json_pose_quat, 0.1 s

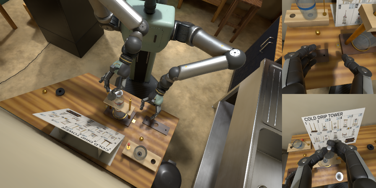R 536 -118 344, 65 -32 -69, -42 -91 3, 8, tips 0 -13 144, 23 4 144, 0 12 148, -23 78 145. L 526 89 100, 57 -31 -76, -49 -87 -1, 69, tips 0 44 145, 23 -42 147, 0 -42 147, -23 -42 147. Base. Camera 900 13 1039, -46 2 -89, -13 99 9
{"right": {"position": [0.536, -0.118, 0.344], "rotation": [0.098, 0.900, -0.190, 0.381], "gripper": 0.008, "thumb": [0.000, -0.013, 0.144], "index": [0.023, 0.004, 0.144], "middle": [0.000, 0.012, 0.148], "ring": [-0.023, 0.078, 0.145]}, "left": {"position": [0.526, 0.089, 0.100], "rotation": [0.082, 0.908, -0.237, 0.335], "gripper": 0.069, "thumb": [0.000, 0.044, 0.145], "index": [0.023, -0.042, 0.147], "middle": [0.000, -0.042, 0.147], "ring": [-0.023, -0.042, 0.147]}, "base": [0.000, 0.000, 0.000]}

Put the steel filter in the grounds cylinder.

{"right": {"position": [0.513, -0.090, 0.336], "rotation": [0.093, 0.902, -0.184, 0.379], "gripper": 0.000, "thumb": [0.000, -0.006, 0.142], "index": [0.023, 0.005, 0.144], "middle": [0.000, -0.001, 0.143]}, "left": {"rotation": [0.082, 0.908, -0.237, 0.334], "gripper": 0.070, "index": [0.023, -0.043, 0.147], "ring": [-0.023, -0.043, 0.147]}}
